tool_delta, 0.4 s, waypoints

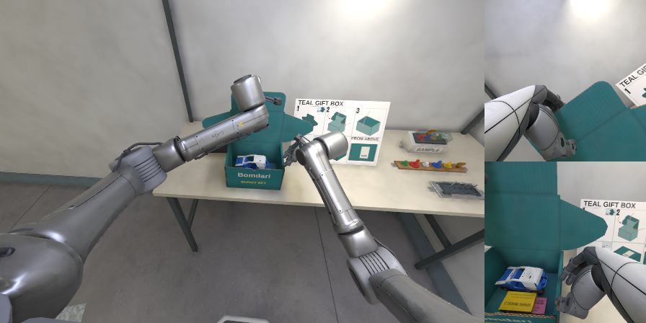R 179 570 557, -50 87 6, 31 12 94, 30, tips 15 27 133, 25 73 135, 6 74 136, -11 75 131. L 43 379 683, 3 88 47, -6 47 -88, 46, tips 13 -19 134, 25 -82 136, 7 -81 135, -11 -80 131. Base. Head 5 46. Camera 1537, 0 72 69, 100 0 0

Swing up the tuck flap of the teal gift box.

R498500504500500500490t500508499i500495499m500497499 L500500500500500500485t501493501i500510500m500508500r500508500 B500500500
